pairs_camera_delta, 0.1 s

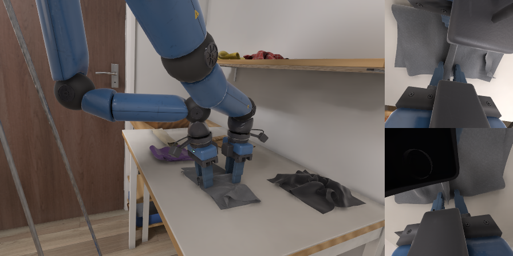R 131 157 721, -8 96 26, -44 -27 86, 28. L 38 158 673, 12 93 35, 45 26 -85, 27. Base. Camera 336, 8 -96 -25

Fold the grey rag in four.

R: position x=-1 y=+5 z=+0 rotation rx=-0.2 ry=-0.1 rz=+0.2 grip=-1 | L: position x=-1 y=+4 z=+2 rotation rx=-0.1 ry=+0.0 rz=+0.1 grip=-1 | base forward=+0 left=+0 turn_left=+0.0
